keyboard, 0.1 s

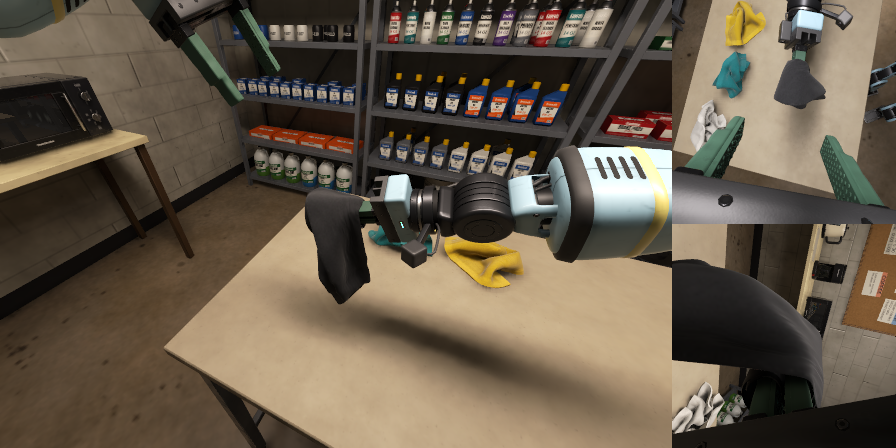R 8 253 362, -89 29 36, -39 -88 -25, 4. L -109 55 382, 49 87 3, -41 26 -88, 75. Base. Head -6 37. Camera 1352, 0 61 80, 100 0 0

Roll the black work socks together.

R> d1 k5 e1 j2 x4
